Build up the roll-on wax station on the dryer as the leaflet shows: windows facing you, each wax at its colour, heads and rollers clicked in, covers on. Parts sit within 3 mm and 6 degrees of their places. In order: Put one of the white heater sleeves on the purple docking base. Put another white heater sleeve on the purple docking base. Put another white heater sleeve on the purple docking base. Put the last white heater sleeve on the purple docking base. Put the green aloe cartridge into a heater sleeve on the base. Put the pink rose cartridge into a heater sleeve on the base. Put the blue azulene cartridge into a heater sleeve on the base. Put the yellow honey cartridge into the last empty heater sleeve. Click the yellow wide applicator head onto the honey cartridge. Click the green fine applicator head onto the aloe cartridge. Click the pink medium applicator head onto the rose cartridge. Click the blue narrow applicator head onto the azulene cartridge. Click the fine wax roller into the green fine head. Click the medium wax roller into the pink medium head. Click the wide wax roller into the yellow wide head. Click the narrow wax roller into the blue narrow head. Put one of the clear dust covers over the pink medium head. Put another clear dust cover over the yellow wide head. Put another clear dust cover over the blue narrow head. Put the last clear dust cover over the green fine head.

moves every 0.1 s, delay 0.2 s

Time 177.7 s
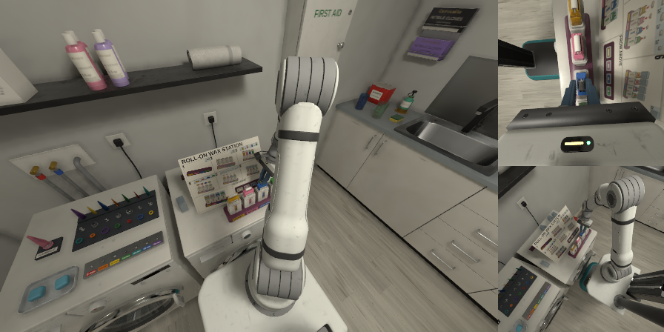C545 R518655382470594483452500588018e527529331

R481465523499510497500
R475466531498513496500
R472468535498515496500
R470471537499516496500
R469473538499516496500
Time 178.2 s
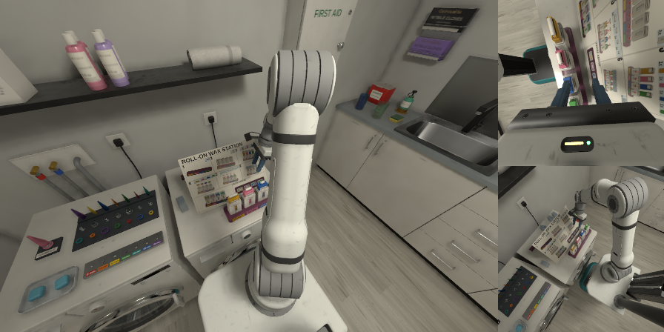C545 R509639393473595486467504594047e523526327

R468476539499517496500
R468479540499518497500
R467484541499518497500
R467491542498518496500
R466501543498518496500
